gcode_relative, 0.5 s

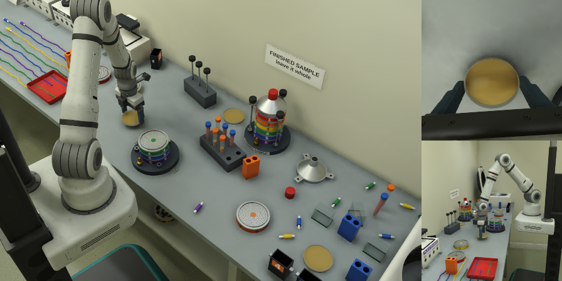R 391 320 32, 1 1 -100, 19 -98 0, 88. Base. Camera -146 -852 1203, 43 54 -72, 79 -62 0

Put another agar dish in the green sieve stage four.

G91 G1 X-10.5 Y-74.5 Z89.9 A0.0 B0.0 C0.0 S85.0
